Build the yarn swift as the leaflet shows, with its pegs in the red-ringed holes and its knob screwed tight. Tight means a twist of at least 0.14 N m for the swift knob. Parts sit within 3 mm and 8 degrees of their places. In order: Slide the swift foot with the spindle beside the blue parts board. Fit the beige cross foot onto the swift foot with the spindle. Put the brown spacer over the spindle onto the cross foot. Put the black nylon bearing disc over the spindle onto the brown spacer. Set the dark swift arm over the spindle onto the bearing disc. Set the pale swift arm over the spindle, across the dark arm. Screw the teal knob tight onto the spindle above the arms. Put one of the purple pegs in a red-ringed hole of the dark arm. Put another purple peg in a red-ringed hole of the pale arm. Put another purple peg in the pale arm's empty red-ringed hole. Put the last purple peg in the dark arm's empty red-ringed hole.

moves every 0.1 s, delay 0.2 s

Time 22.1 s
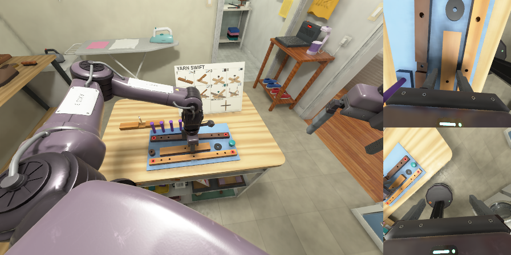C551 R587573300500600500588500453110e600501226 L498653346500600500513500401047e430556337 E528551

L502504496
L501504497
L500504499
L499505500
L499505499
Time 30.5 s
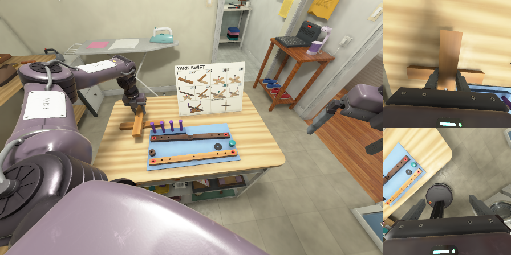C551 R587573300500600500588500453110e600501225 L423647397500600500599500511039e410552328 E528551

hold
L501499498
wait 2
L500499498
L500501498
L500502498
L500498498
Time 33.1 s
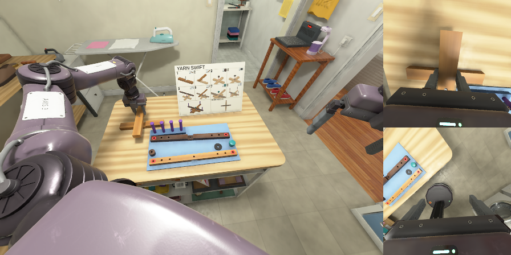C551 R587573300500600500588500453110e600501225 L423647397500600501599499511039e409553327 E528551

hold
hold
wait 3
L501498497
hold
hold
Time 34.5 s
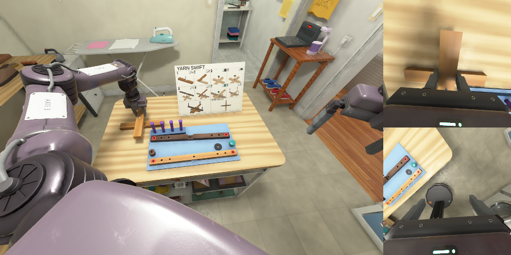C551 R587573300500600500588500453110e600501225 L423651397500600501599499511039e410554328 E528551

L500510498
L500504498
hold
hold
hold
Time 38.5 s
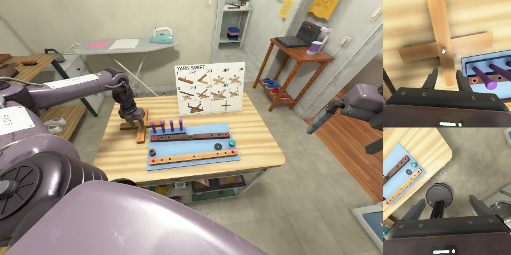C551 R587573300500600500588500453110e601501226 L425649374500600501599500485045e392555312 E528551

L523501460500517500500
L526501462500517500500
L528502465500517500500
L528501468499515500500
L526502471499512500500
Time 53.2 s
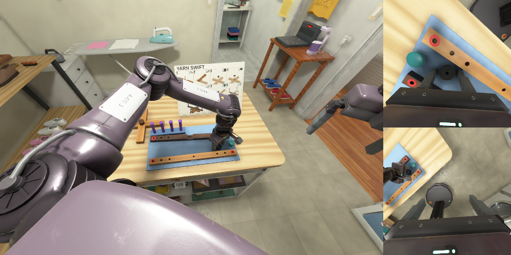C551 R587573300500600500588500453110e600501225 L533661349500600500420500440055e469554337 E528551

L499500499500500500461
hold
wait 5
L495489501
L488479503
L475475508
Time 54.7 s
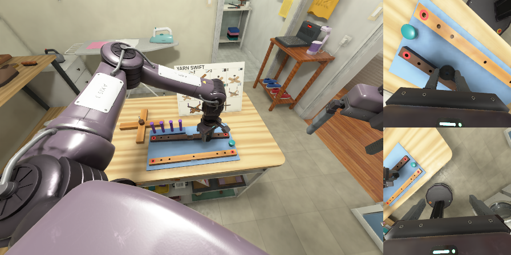C551 R587573300500600500588500453110e600501225 L516647355500600500420501440038e453546339 E528551

L453476515
L453478515
L452481516
L451485517e469495488
L450489517
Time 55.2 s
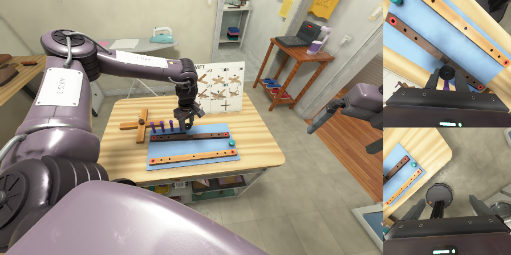C551 R587573300500600500588500453110e600501225 L490634364500600500420500440038e429539335 E528551

L449492517
L449496517
L450499517
L449503517
L450506516e486506491
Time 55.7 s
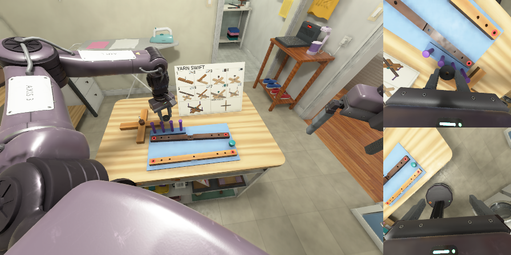C551 R587573300500600500588500453110e600501226 L465631374501600500420500440038e411540327 E528551

L450507516e489503492
L451507517e492507495
L454507516e494511497
L458507513e497509499
L471510508e501507502
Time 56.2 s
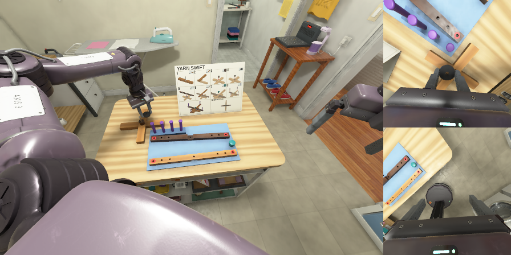C551 R587573300500600500588500453110e600501226 L435635385500600500420500440038e402544322 E528551

L485512504e503505503
L495507501e503504503
hold
hold
hold
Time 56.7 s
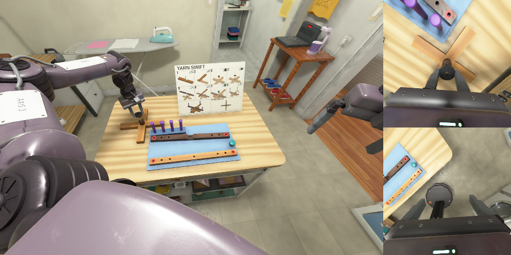C551 R587573300500600500588500453110e600501225 L424639388500600500420500440038e401547321 E528551

hold
hold
L501499498
L502499498
hold
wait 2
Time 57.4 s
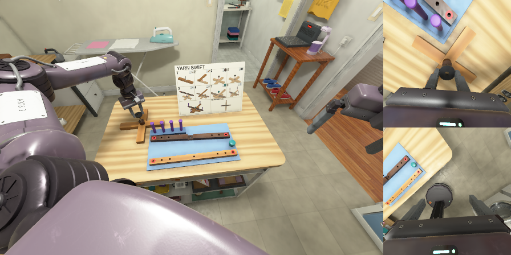C551 R587573300500600500588500453110e600501225 L424639388500600500420500440038e401547321 E528551

L500500498
L500502498
L500504498
L501504498
L501504498
L500504498
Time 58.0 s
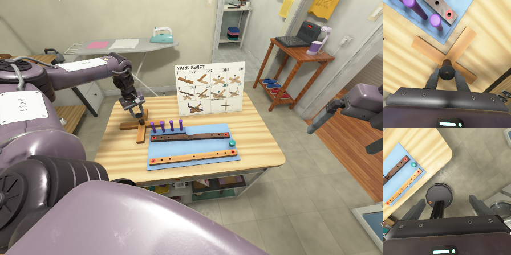C551 R587573300500600500588500453110e600501225 L424641388500600500420500440038e401548321 E528551

L500504498
L500504499
L500503499
L500501498
L501500498
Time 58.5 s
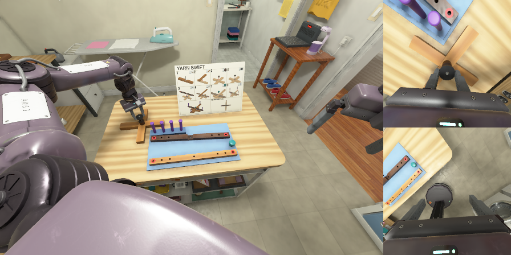C551 R587573300500600500588500453110e600501225 L424644388500600500420500440038e402549322 E528551

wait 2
L500499499
hold
L500500498e503504503
L500501498e502504502
L500502498e502502502
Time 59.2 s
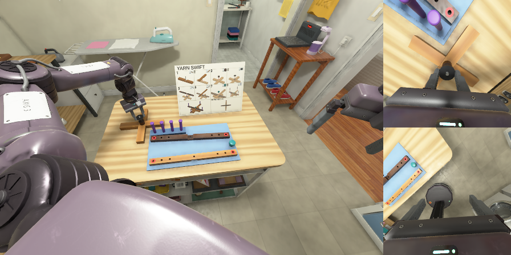C551 R587573300500600500588500453110e600501225 L424645388500600500420500440038e402549322 E528551

L501503498e502502502
L501504498
L500504499
L500503499
L501503498
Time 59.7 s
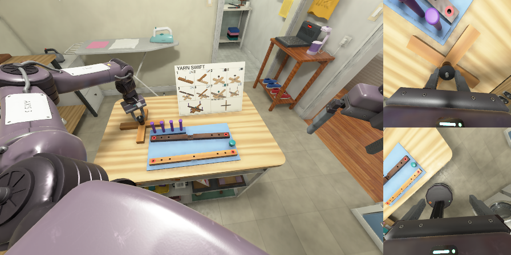C551 R587573300500600500588500453110e600501225 L424646388500600500420500440038e402550322 E528551

L501504498
L500504498
L500503499
L500503499
L500504498
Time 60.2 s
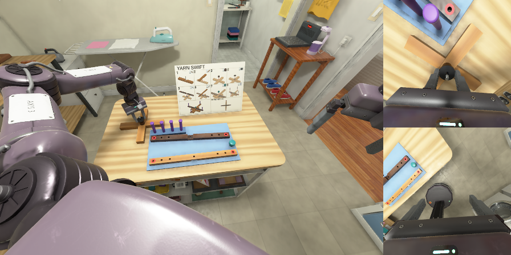C551 R587573300500600500588500453110e600501225 L424649388500600500420500440038e402551322 E528551

L500503498
hold
hold
L500499499500500500517
hold
hold
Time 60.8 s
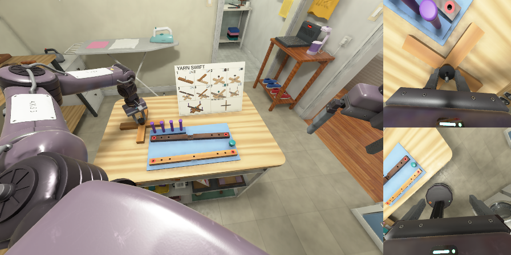C551 R587573300500600500588500453110e600501225 L424651388500600500420500440038e403552323 E528551

hold
hold
hold
L501498498
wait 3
L500487499
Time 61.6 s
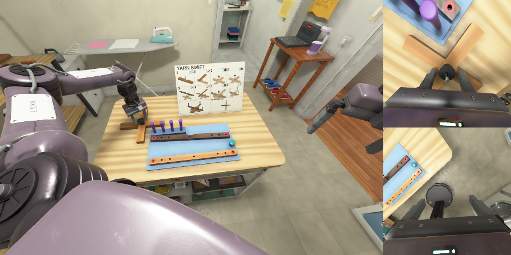C551 R587573300500600500588500453110e600501225 L424651388500600500420500440055e403552323 E528551

L502474498500500500493
L510465495
L520463491500498500500
L532472488500492500500
L542484485500486500500
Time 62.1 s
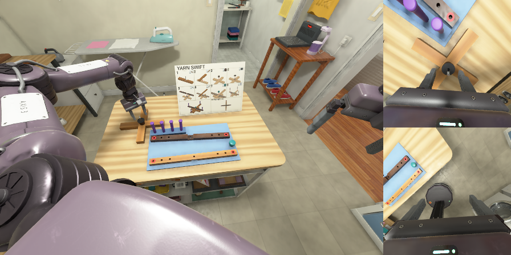C551 R587573300500600500588500453110e600501225 L427640387500600500420500440054e401550321 E528551

L545490484500483501500
L545492484499482500500e514493511
L544492484499482500500e516492512
L544492483500482500500e518490512
L544492483500481500500e519490512
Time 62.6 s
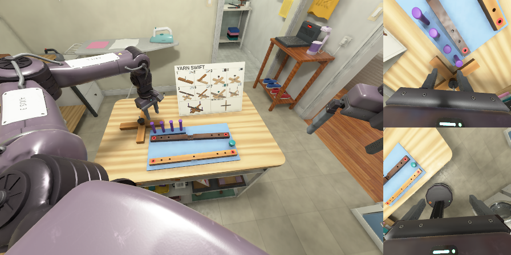C551 R587573300500600500588500453110e600501225 L449633379500600500440500420048e404547323 E528551

L544492484500481499500e523489513
L545496484500481499500e525488513
L544500484500482500500e529491514
L543505484500482500500e532497515
L542511485500481500500
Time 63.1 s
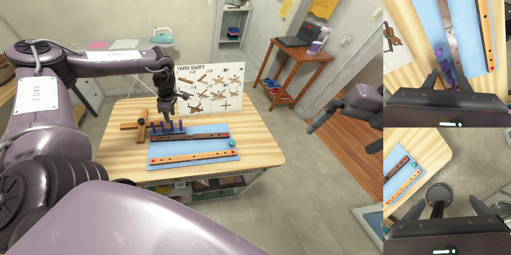C551 R587573300500600500588500453110e600501226 L471630372500600500469500405048e414541329 E528551

L539520486500482499500
L535528487500484499500
L523535491500490500500
L511539495500496500500
L503534498
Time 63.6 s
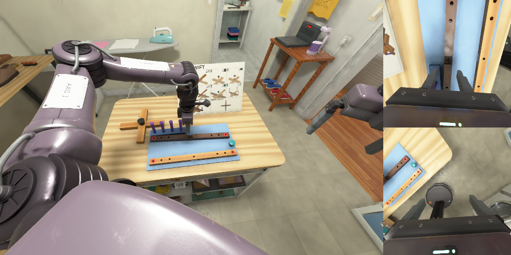C551 R587573300500600500588500453110e600501226 L495641364500600500503500400048e430544336 E528551

L499524499
L499512499
hold
hold
hold
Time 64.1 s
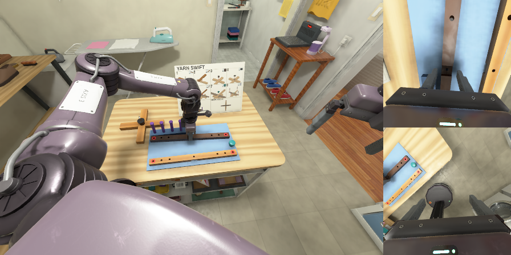C551 R587573300500600500588500453110e600501225 L496655363500600500505500400048e435552338 E528551

L500506499
L499513499
L499515499
L499512499
L500506499
hold
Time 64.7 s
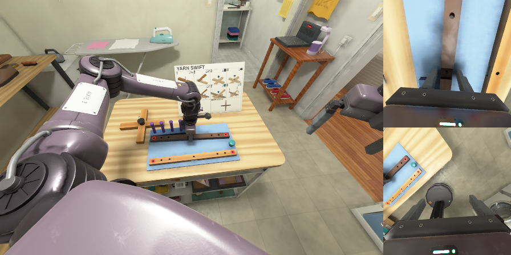C551 R587573300500600500588500453110e600501225 L496659363500600500505500400048e436554339 E528551

hold
L499499499500500500460
L499500499500500500460
L499500499500499500460
L500499499
hold
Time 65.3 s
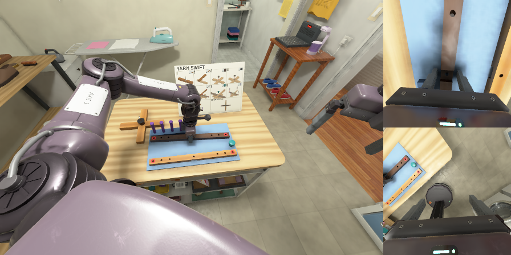C551 R587573300500600500588500453110e600501225 L496661363500600500505500400048e436555339 E528551

L500499499500501500460
hold
hold
hold
hold
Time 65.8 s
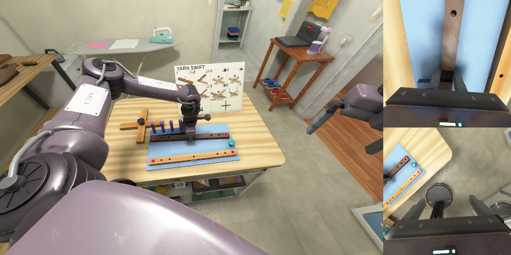C551 R587573300500600500588500453110e600501225 L496661363500600500505500400029e436555339 E528551

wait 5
L499499499
hold
hold
L499488499
L498476499
L493464499
L484459498
L470464497500499500500e471484490
L458472496e462487485
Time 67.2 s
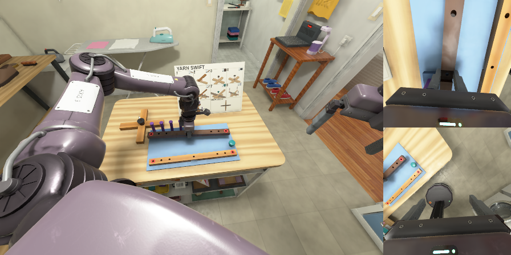C551 R587573300500600500588500453110e600501225 L494650363500600500505500400029e432551338 E528551

L452477497500499500500
L451479498500498500500
L451482500
L451483504
L451487510500499501500
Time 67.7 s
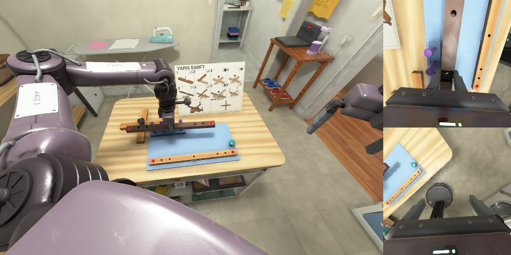C551 R587573300500600500588500453110e600501225 L470635363501600500507500400029e411546328 E528551

L452490516500498501500
L454494522
L457498527501498500500e494499494
L458501530
L460502531
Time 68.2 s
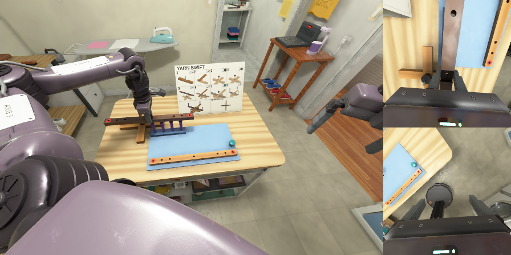C551 R587573300500600500588500453110e600501226 L444631372500600500509500400029e397549318 E528551

L465506528500499501500
L472511524
L483515514
L493516505
L499510500
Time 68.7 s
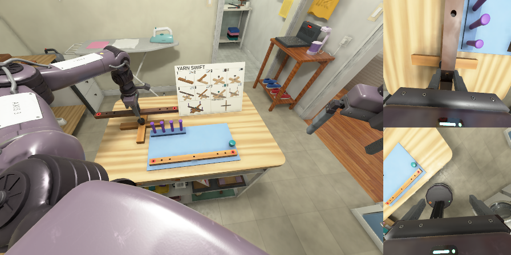C551 R587573300500600500588500453110e600501225 L425636387500600499511499401029e400549320 E528551

hold
hold
hold
hold
hold
L501498498
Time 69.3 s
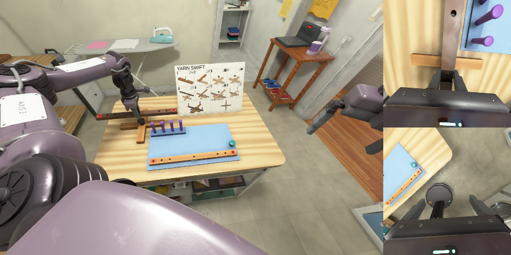C551 R587573300500600500588500453110e600501225 L424640388500600500511500401029e401550321 E528551

hold
L501498498
L501498498
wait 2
L501500498
L501502499
L501503499500499500500
L500503499
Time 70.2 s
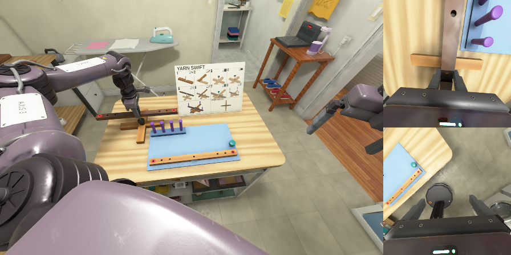C551 R587573300500600500588500453110e600501225 L424640388500600500511500401029e401550321 E528551

L500504498
L501504498
L501503498
L500503498
L500503499
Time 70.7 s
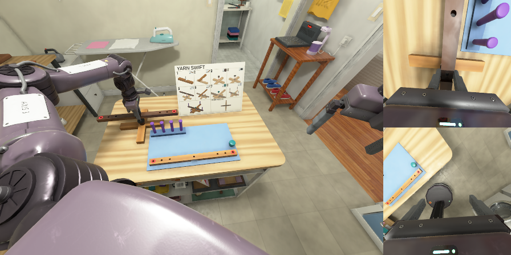C551 R587573300500600500588500453110e600501225 L424643388500600500512500401029e401551321 E528551

hold
L501499499
L500499498
hold
L501499498
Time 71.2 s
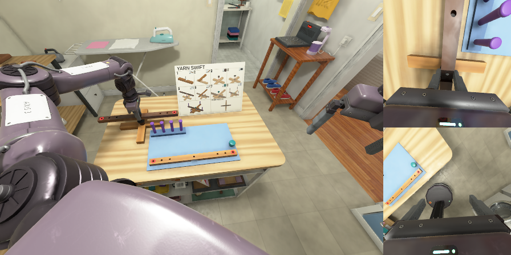C551 R587573300500600500588500453110e600501225 L424645388500600500512500401029e402551322 E528551

hold
hold
L500500499
L500502498
L500504498
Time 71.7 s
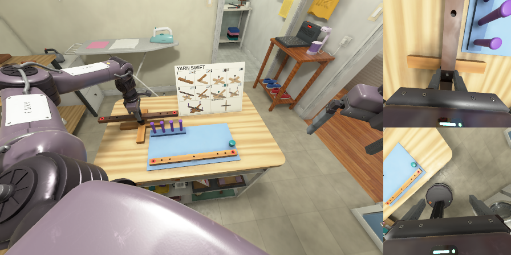C551 R587573300500600500588500453110e600501225 L424645388500600500512500401029e402551322 E528551

L500504498
L500504499
L501504499
L501504498
L500503498
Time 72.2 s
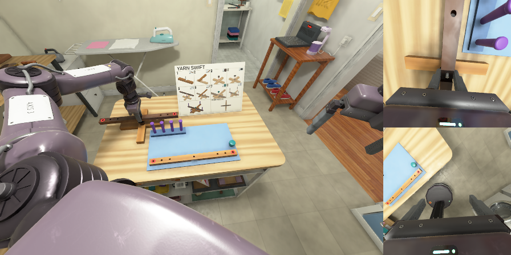C551 R587573300500600500588500453110e600501225 L424648388500600500512500401029e402552322 E528551

L500502498
hold
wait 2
L500499499500500500514
hold
hold
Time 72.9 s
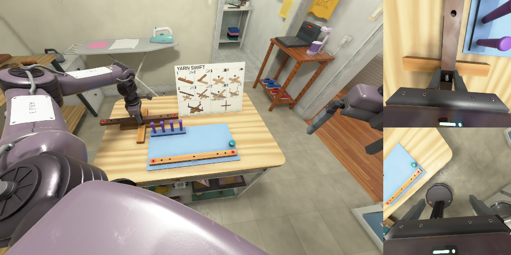C551 R587573300500600500588500453110e600501225 L424650388500600500512500401029e402553322 E528551

hold
hold
hold
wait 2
L502488497
L504477496500500500505e496492497
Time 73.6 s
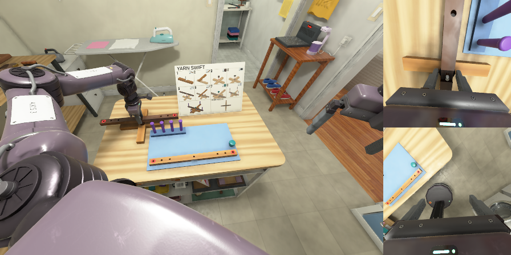C551 R587573300500600500588500453110e600501225 L424650388500600500512500401043e403553323 E528551

L511469490e495490495
L520467483e493492493
L527468476500500500500e493495493
L532472473e495497495
L536478470e499495498
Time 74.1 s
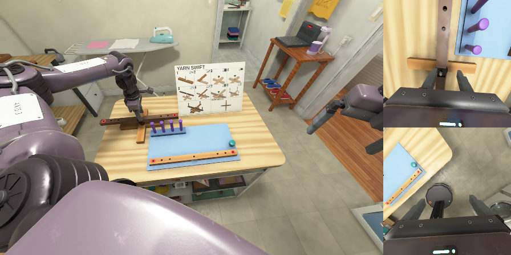C551 R587573300500600500588500453110e600501225 L430637383500600500512500401048e399549319 E528551

L538485469e502493501
L538494468e505494504
L538503467e508495507
L538510468
L538516469
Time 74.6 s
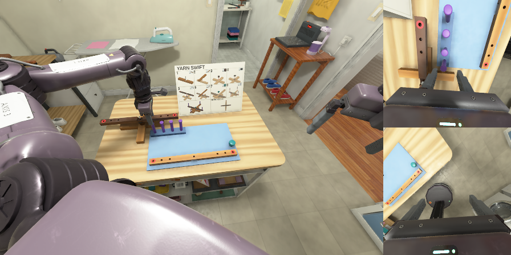C551 R587573300500600500588500453110e600501226 L450629367500600500512500401048e397547318 E528551

L537518470
L537519470
L537519470
L537519469e527499519
L537518469e533499520
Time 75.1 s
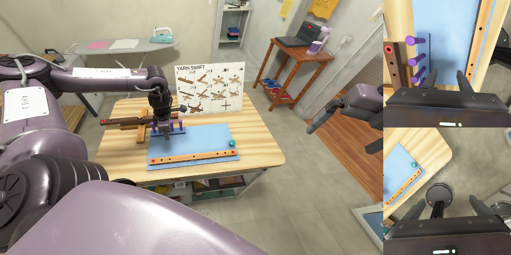C551 R587573300500600500588500453110e600501226 L471638351500600500512500401048e405546324 E528551

L536518470
L533517472
L528516476
L519516484
L510515492
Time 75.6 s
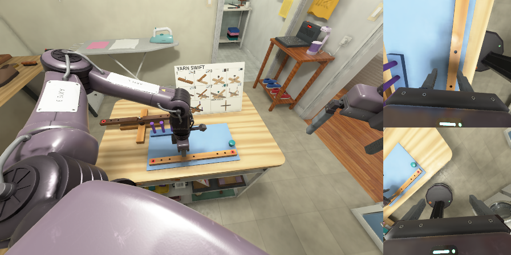C551 R587573300500600500588500453110e600501226 L490649335500600500512500401048e421548334 E528551

L503509497
hold
L499499499
hold
hold
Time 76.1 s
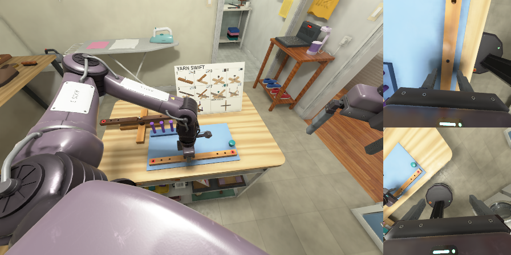C551 R587573300500600500588500453110e600501226 L494654332500600500512500401048e429551337 E528551

hold
hold
L499500500
hold
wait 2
L500506499
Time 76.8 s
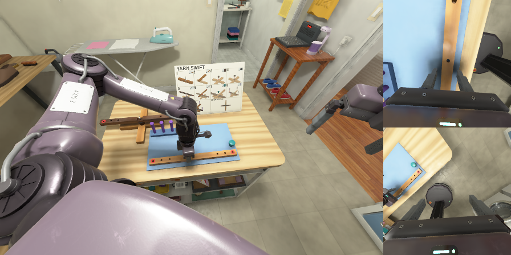C551 R587573300500600500588500453110e600501226 L494654332500600500512500401048e428551337 E528551

L500513499
L500515499e507505502
L500512499e506504502
L499506499e503503501
Le503500501
